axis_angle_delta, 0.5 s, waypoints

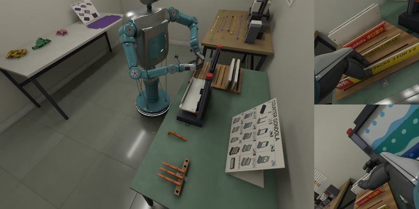R 526 61 981, 5 100 0, 100 -5 2, 38, tips 15 20 124, 24 73 125, 7 73 125. L 406 284 784, -5 -27 -96, -90 -41 16, 0, tips 14 -40 124, 24 -54 125, 6 -56 125. Base. Camera 1013 -859 1600, -50 45 -74, 72 70 -5

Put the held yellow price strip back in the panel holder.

right position: 0.0 0.0 0.0; rotation: -0.93 0.35 -0.09 0.4; gripper: 3.8; thumb: 0.0 -0.1 0.0; index: 0.0 0.1 0.0; middle: 0.0 0.0 0.0
left position: -0.6 -0.7 -0.7; rotation: 0.20 -0.97 -0.13 8.4; gripper: 0.0; thumb: 0.1 -1.2 -0.4; index: -0.1 0.7 -0.3; middle: -0.1 0.4 -0.2
base: 0.0 0.0 0.0
